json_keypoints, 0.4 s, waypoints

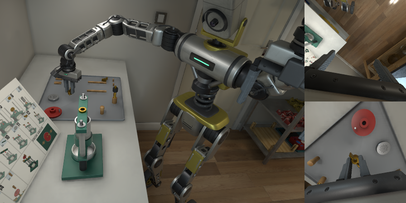R 436 -492 103, 0 0 -100, 58 -81 0, 20. L 415 342 535, 0 0 -100, 0 100 0, 110. Base. Camera 813 385 739, -62 -53 -57, -72 67 17
{"right": {"points": [436.1, -492.4, 223.2, 424.6, -476.2, 103.2, 447.7, -508.5, 103.2]}, "left": {"points": [415.0, 342.0, 654.8, 414.9, 407.0, 534.8, 415.1, 277.0, 534.8]}, "base": [0.0, 0.0, 0.000]}

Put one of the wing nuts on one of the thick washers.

{"right": {"points": [439.5, -482.4, 336.6, 429.7, -468.7, 216.7, 449.8, -495.8, 216.6]}, "left": {"points": [415.0, 342.1, 654.8, 415.0, 407.1, 534.8, 415.2, 277.1, 534.9]}, "base": [0.2, 0.0, 0.000]}
